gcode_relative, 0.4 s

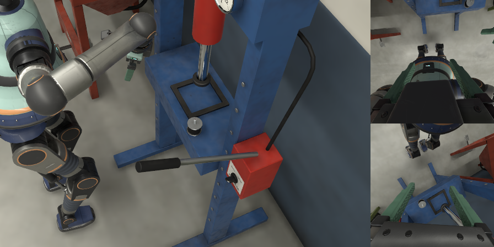R 309 -270 390, -5 36 -93, 50 82 29, 80. L 282 -37 542, 0 0 -100, 0 -100 0, 80. Camera 39 -1100 1367, 28 49 -83, 90 -43 5

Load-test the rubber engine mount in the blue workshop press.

T1 G91 G1 X51.8 Y9.3 Z-92.7 A12.5 B6.0 C-17.6 S80.0
